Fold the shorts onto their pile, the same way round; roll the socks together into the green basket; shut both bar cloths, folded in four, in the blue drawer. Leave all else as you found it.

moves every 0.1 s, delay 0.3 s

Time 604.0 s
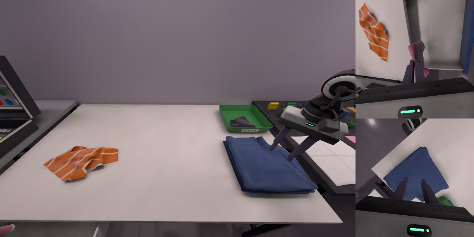C540 R594596315500600500429500571046e632535251 L346606256500594534500534406005e385556171 E500540

L500500500
hold
hold
hold
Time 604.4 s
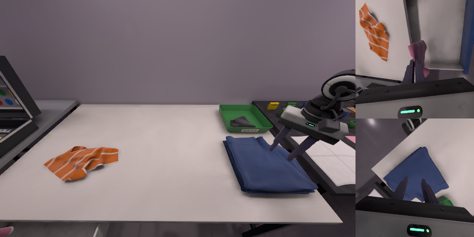C540 R594596315500600500429500571046e632535250 L346606257500594534500534406005e385556171 E500540

hold
hold
hold
hold
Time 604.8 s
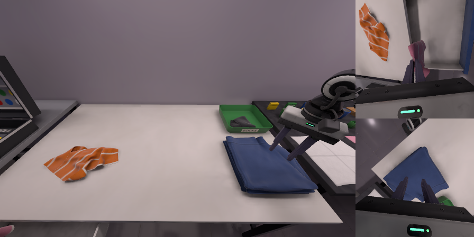C540 R594596315500600500429500571046e632535251 L346606257500594534500534406005e385556171 E500540

hold
hold
hold
L498506500e500505502
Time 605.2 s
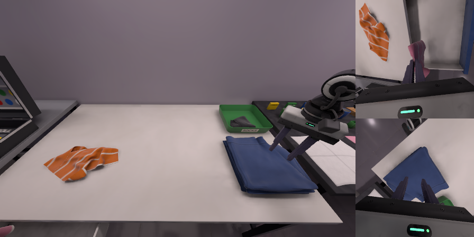C540 R594596315500600500429500571046e632535251 L346606257500594534500534406005e385556171 E500540

L497512500
L496514500501500500500
L496514500
L497515500502500500500
